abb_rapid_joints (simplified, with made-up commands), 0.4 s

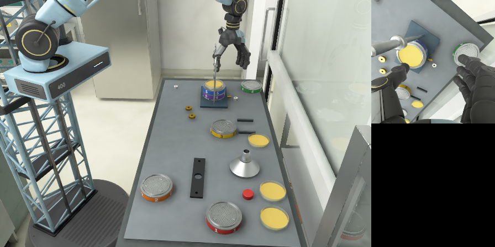R joints -41 49 10 81 -10 51 3, 593 573 165, 0 -2 -100, 63 78 -1, 116, tips 0 -70 176, 30 66 178, 0 69 178, -30 66 178. Torso joints 652. Base. Camera 1009 -757 787, -36 74 -57, 90 43 -1
MoveAbsJ [-41.1,49.5,9.8,81.0,-10.2,51.2,3.1], v10, fine, tool0;
g_MoveTo 115.7;
Set_thumb [0.0,-69.8,176.0];
Set_index [30.3,66.2,178.4];
Set_middle [0.0,69.2,178.3];
Set_ring [-30.3,66.2,178.3];
Set_torso [652.0];
Set_base [0.0,0.0,0.0];

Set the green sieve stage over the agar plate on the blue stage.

MoveAbsJ [-43.5,63.3,9.1,59.4,-10.5,58.6,-7.2], v300, fine, tool0;
g_MoveTo 117.2;
Set_thumb [0.0,-70.8,176.0];
Set_index [30.3,69.4,178.3];
Set_middle [0.0,69.3,178.3];
Set_ring [-30.3,68.9,178.2];
Set_base [0.2,0.0,0.0];
